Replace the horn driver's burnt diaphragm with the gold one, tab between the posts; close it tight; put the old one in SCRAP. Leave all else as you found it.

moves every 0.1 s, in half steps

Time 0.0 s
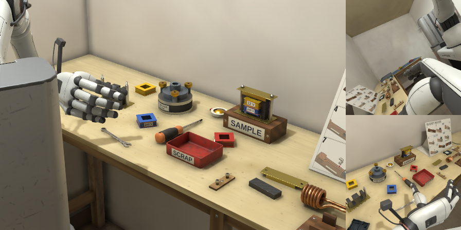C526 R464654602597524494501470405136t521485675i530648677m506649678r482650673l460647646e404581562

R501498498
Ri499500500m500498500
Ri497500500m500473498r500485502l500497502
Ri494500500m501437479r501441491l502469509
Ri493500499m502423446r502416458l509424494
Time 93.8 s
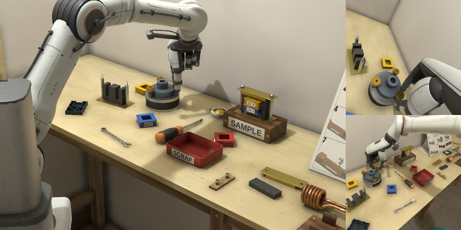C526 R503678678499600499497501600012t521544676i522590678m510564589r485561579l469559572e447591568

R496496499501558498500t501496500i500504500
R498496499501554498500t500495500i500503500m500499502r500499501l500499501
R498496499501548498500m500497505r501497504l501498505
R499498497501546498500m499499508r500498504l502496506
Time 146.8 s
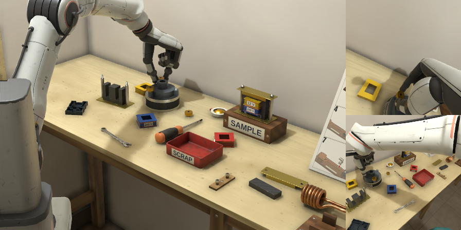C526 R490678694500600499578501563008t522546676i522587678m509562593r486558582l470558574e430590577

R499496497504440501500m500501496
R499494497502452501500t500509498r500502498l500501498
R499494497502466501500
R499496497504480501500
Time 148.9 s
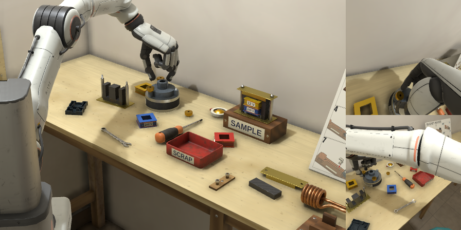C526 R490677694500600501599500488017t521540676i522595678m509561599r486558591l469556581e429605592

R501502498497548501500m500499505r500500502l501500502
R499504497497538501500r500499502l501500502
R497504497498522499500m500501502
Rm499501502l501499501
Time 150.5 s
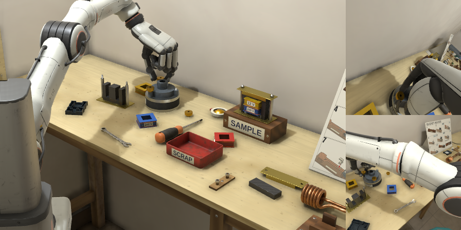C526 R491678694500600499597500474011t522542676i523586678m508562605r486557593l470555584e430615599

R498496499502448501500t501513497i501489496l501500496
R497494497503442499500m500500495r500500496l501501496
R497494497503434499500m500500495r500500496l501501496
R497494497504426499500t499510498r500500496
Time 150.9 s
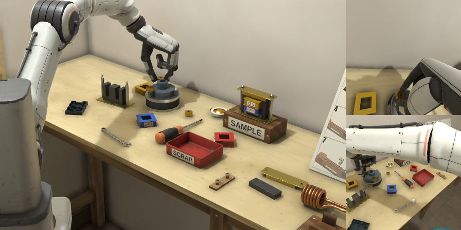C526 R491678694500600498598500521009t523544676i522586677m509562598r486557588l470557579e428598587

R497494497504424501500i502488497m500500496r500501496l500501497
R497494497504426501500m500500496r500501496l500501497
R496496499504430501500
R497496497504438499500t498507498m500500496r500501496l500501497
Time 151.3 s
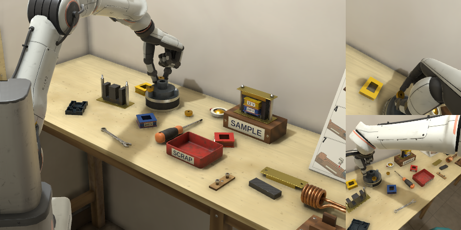C526 R490678694500600499573501569008t522546676i523588678m509562594r486558584l470558575e430589576

R499494497504448499500m500500496l500501497
R499494497502460501500
R499494497502474501500i502486496m500501497r499502498l500501498
hold
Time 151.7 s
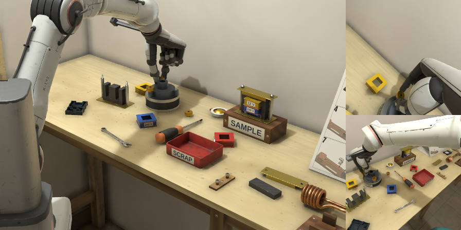C526 R490678694501600499553500585009t521545676i523587678m509563590r486559580l469559572e433588573

hold
Rm500501499r500502499
hold
R499498497500500500500
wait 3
R497496497500508500500t500505499i501492498
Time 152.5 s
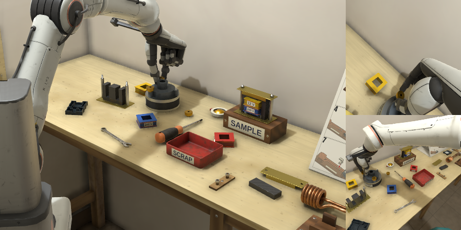C526 R490678694500600500553500585009t521545676i523587678m509564588r486561579l469560572e433588573

R497494497499518502500t500501500i500498500
R497494497499532502500t500499500i500501500
R497496497499546502500t500499500
R497496497500556500500t500498500i500501499
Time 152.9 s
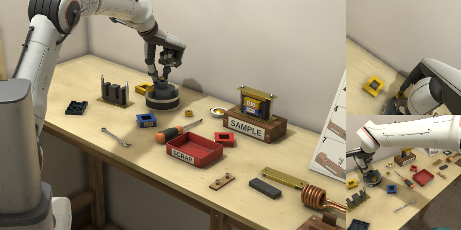C526 R490678694499600500571501571012t521544676i522590679m509564588r486561579l469560572e431588574

R499496497499560497500t501497500i500501499
R501496498499564497500t501496500i500503500
R501496498498564499500t500498500
R500498500498564499500t500499500i500503500m500500503r500499502l500499502
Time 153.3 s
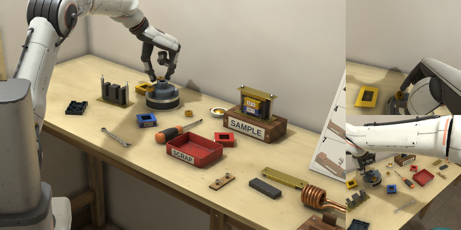C526 R490677694499600501595500531017t522540676i523592678m509564588r486561579l469560572e429593581

R498500499498564499500t500499500i499502500m500498509r500498506l500499504
R499500497496562499500m500497510r501495507l500497508
R501500498496560501500i499500500m500499506r500498508l501498505
R500500500497554501500m500500503
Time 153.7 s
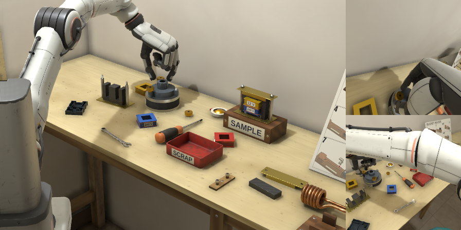C526 R491677694500600501599500485017t522540676i522595678m509561598r487557587l469557579e429607594

R499502497498544499500m500500503r499500506l502498504
R497504497498532499500m500500503r499500503
R497504497497518501500m500500503r500500503l501499504
Rm500500503r500500502
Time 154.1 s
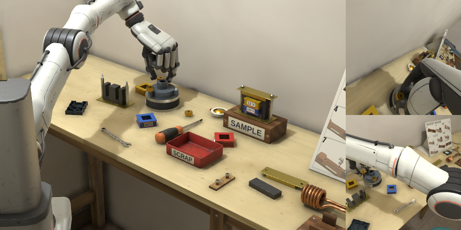C526 R491678694500600500592500461017t522540676i522595678m509561601r486557592l470555583e431622602

Rm500500503l500501502
Rm500500503
Rt500501501i500497500m499501503
Rt500503501i500494500
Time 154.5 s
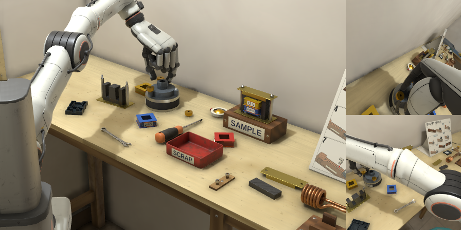C526 R491678694500600500592500460017t522540676i522594678m509561604r486557594l470556584e431623603

Rt500504500i500494500
R499498497500498500500t500506500i500493500
Rt500506500i501493500
Rt499500500i501493500
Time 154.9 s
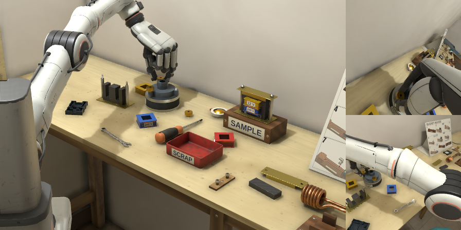C526 R490678694500600500592500461010t522544677i522587679m508562605r486557594l470556585e431622603

R501498498500496500500t500503499i501496499
R501498498500484500500t500509497i501492497m500500497r500500497l500500498
R499498497503470499500t501514496i501488495m501499495r500500496l501500496
R499496497503456499500t501515496m501500495r500500496
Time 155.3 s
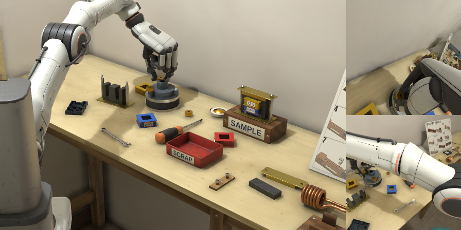C526 R491678694500600499596500472009t522544677i522585678m509562603r486557591l470556583e430614598

R499496497503446499500t501514496i502488496m500500495r500500496l501501496
R499496497503440499500m500500495r500500496l501501496
R499496497502430501500r500501496
R499496497502424501500t500512497m500500496r500501496l500501497
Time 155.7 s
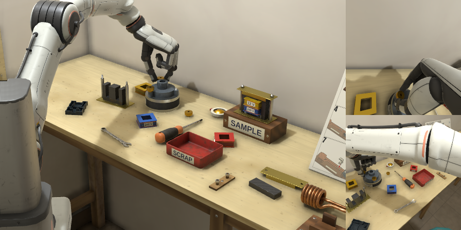C526 R491678694500600499598501518008t522545676i522586678m509562597r486557586l470557578e429597586

R497496497504424499500m500500496r500501496l500501497
R497496497504426499500
R497496497504432501500i502486496m500500496r499501496l500501497
R499496497504440501500
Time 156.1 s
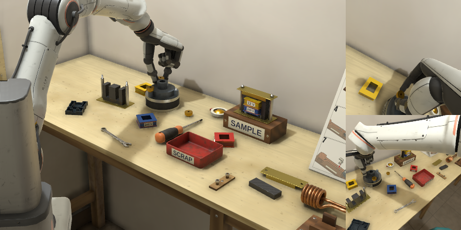C526 R490678694500600499574501568007t522546676i522587679m509562593r486558582l470558574e431589575

R499494497504454499500t500510497m500501497r499502498
R499494497502466501500m500502498r500502499l500501499
R499494497502480501500
Rm500501499r500502499
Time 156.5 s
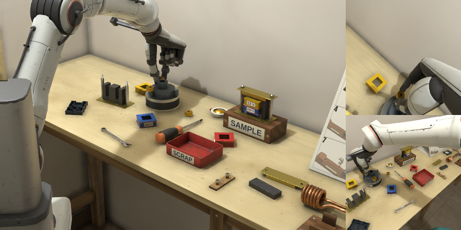C526 R490678694501600499553500585008t522546676i522587679m509564590r486560580l469559573e433588573

hold
hold
R499496497499506502500t500507498i501490497
R497496497499516502500t500502500i500498500r500499500
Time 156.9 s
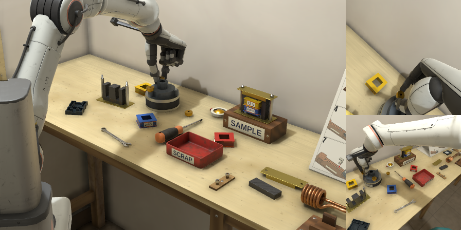C526 R490678694500600500554500584009t522546676i522587679m509564589r486561580l469560572e433588573

R497496497500534500500t500499500i500501500
R497494497500548500500t501498500i500501500
R499494497500556500500t501497500i500501499
R501496498498560499500t500497500i500501499
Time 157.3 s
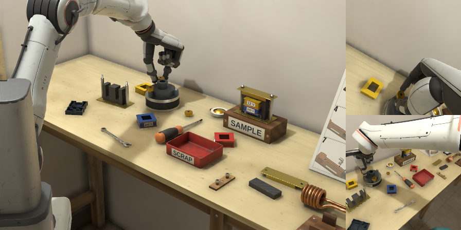C526 R490678694499600501578500562012t522544676i522591679m509564589r486560580l469560572e430589575

R501498498498562499500t500495500i500505499m500500503r500499502l500499502
R500498500498564499500i499505499m500498509l501496504
R500498500496566499500i499503500m500499506r500498508l500498506
R500498500496564499500m499498509r500499506l501499504
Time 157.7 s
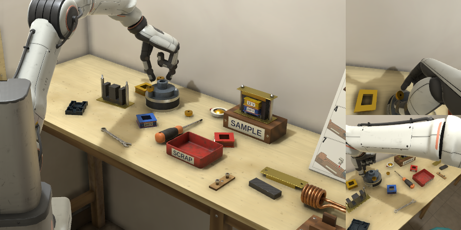C526 R490677694499600501598501519019t522539676i521596678m510563596r486558583l469556576e428596584

R501500498498562499500i500498500m499499507l501499508
R501500498498558499500i500498500m499500507r500500503
R501500498496554499500m500500503r500500503
R499502497496544501500m500500503r500500503
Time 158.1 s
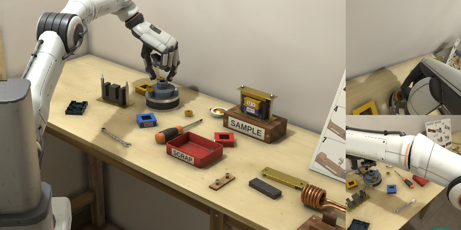C526 R491677694500600501597500475018t522539676i521595678m509562603r486558590l470555584e429611597

R497504497497532501500r500500503
R497504497500518500500r500500503
Rm500501501
Rr500499502
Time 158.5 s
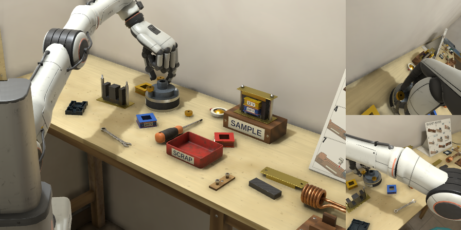C526 R490678694500600501592500461017t522539676i521595678m509561605r486558593l470555584e430621602

hold
Rt500501501i500497500
Rt500504501i500494500
Rt500504500
